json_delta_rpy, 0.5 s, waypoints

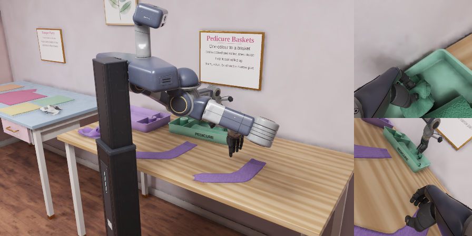R 427 -99 87, 0 1 -100, 71 70 1, 35, tips 15 22 124, 21 72 125, 4 71 125, -12 71 121, -28 74 109. L 710 305 56, -13 -11 -99, -89 -43 16, 5, tips 14 -34 125, 19 -54 126, 4 -54 125, -13 -48 122, -27 -49 109. Base. Camera -549 -1160 751, 51 80 -32, 84 -54 -2

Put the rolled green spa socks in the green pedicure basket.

{"right": {"position": {"x": 0.4, "y": -0.4, "z": -0.3}, "thumb": {"thumb_x": 0.0, "thumb_y": 0.1, "thumb_z": 0.0}, "index": {"index_x": 0.5, "index_y": 0.9, "index_z": -0.4}, "middle": {"middle_x": 0.0, "middle_y": 0.8, "middle_z": -0.2}, "ring": {"ring_x": -0.6, "ring_y": -0.9, "ring_z": 0.9}, "little": {"little_x": -0.3, "little_y": -0.2, "little_z": 0.3}}, "left": {"position": {"x": 6.0, "y": 2.2, "z": -9.4}, "rotation": {"roll": 0.0, "pitch": -0.1, "yaw": 0.0}, "grip": 0.00, "thumb": {"thumb_x": 3.6, "thumb_y": -25.6, "thumb_z": -10.0}, "index": {"index_x": 0.3, "index_y": 15.7, "index_z": -6.2}, "middle": {"middle_x": 0.7, "middle_y": 5.5, "middle_z": -2.3}, "ring": {"ring_x": 0.4, "ring_y": 1.7, "ring_z": -0.8}, "little": {"little_x": -0.6, "little_y": -0.8, "little_z": -0.1}}, "base": {"forward": -0.8, "left": 0.5, "turn_left": 0.0}}
